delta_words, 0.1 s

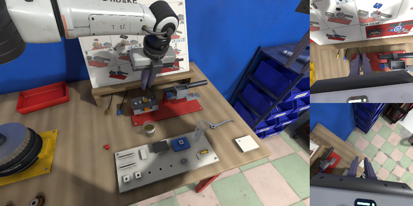R 346 196 303, 18 97 19, 70 0 -71, 22. L -34 365 421, -20 95 23, 93 11 34, 10. Base. Head 0 48. Camera 483, 0 74 67, 100 0 0

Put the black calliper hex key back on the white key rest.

R right 0 L left 2 near 1 tipaway 1 ccw 7 tipright 2 close 10 B500500500 E500500
